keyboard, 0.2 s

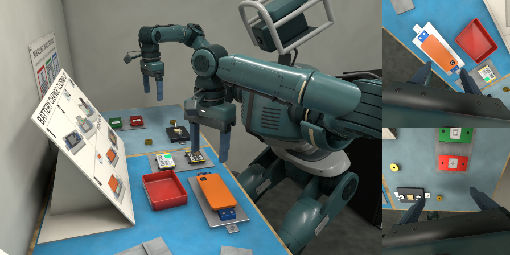R -147 320 1098, 0 100 0, -50 0 86, 110. L 37 322 622, 0 100 0, -76 0 64, 70. Base. Camera 442, 0 39 92, 100 1 0

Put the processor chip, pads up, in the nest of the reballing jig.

L> d10 f8 s47 q5
